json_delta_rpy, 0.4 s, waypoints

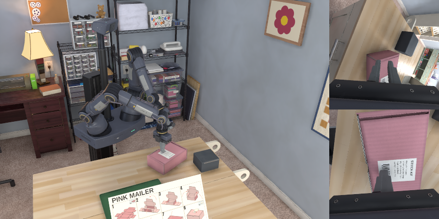R 546 -25 91, 3 0 -100, 100 0 3, 0. L 469 126 149, 68 0 -73, 73 0 68, 16. Base. Camera 1536 -1098 1120, -60 66 -46, 74 68 1

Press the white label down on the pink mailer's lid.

{"right": {"position": {"x": 4.5, "y": -34.8, "z": 64.1}, "rotation": {"roll": 0.0, "pitch": -1.6, "yaw": 0.0}, "grip": 0.48}, "left": {"position": {"x": -0.4, "y": 0.1, "z": 0.6}, "rotation": {"roll": 0.0, "pitch": 0.1, "yaw": 0.0}, "grip": 0.55}}
